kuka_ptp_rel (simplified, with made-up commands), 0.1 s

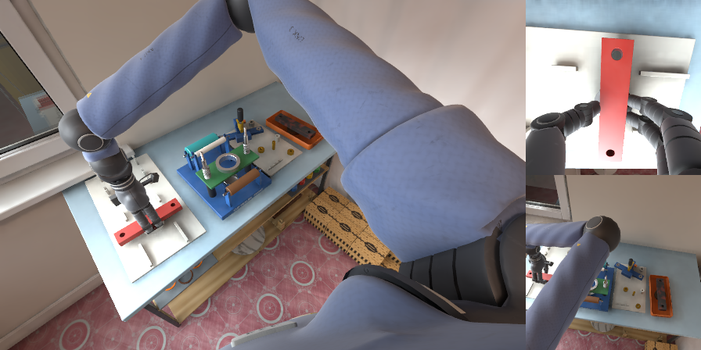R joints 101 6 -117 105 -62 5 -7, 637 125 51, -1 1 -100, -97 -26 1, 38, tips 0 -30 176, 15 30 178, -15 30 178. Torso joints 643. Base. Camera 128 -36 715, 59 -29 -76, -44 -90 0

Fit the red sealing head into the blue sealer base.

PTP_REL {A1 0.35, A2 0.14, A3 0.28, A4 0.18, A5 -0.23, A6 0.32, A7 0.06}
GRIP(22.6)
